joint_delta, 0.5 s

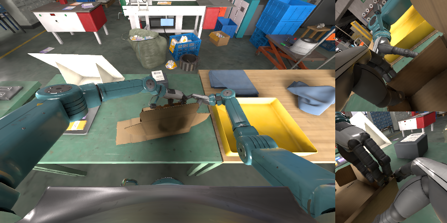R joints 40 11 -6 54 77 -81 -20, 519 -104 866, -44 72 -53, 85 52 0, 96, tips 15 -12 123, 21 106 124, 4 106 125. L joints 77 16 -95 68 117 -30 -52, 522 -62 888, 5 -26 -96, -17 95 -27, 31, tips 15 -23 124, 21 -71 125, 4 -69 125. Torso joints 333. Base. Head 0 54. Camera 129 0 1379, 58 0 -81, 0 -100 0

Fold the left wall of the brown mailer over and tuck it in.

R470508504548502494518500t500500500i501499501m500499500 L493489483473491486495485t500499500i499528491m498487504 T499 B500500500 E499500
